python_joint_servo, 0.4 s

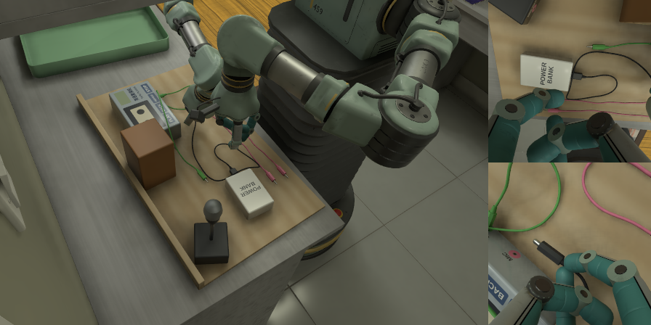R joints 84 8 -106 94 -142 122 131, 449 -75 828, 1 -43 -90, -9 90 -43, 12, tips 0 28 102, 9 -2 142, -5 -3 140. L joints 93 36 -85 106 -125 118 -21, 478 157 988, 0 0 -100, 62 -79 0, 28, tips 0 -28 103, 13 -7 147, -7 -22 140. Torso joints 352. Base. Camera 786 586 1578, -39 -48 -79, -84 53 10
right.servo_j([1.461, 0.142, -1.855, 1.642, -2.474, 2.136, 2.282])
right.gripper.move(0.012)
right.move_thumb(0.000, 0.028, 0.102)
right.move_index(0.009, -0.002, 0.142)
right.move_middle(-0.005, -0.003, 0.140)
left.servo_j([1.629, 0.626, -1.485, 1.851, -2.185, 2.056, -0.369])
left.gripper.move(0.028)
left.move_thumb(0.000, -0.028, 0.103)
left.move_index(0.013, -0.007, 0.147)
left.move_middle(-0.007, -0.022, 0.140)
torso.move(0.352)
base.move(0.000, 0.000, 0.000)

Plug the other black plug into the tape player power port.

right.servo_j([1.508, 0.264, -1.867, 1.893, -2.469, 1.933, 1.971])
right.gripper.move(0.017)
right.move_index(-0.006, -0.001, 0.136)
right.move_middle(0.013, -0.006, 0.127)
left.servo_j([1.627, 0.319, -1.554, 1.557, -2.164, 1.955, -0.643])
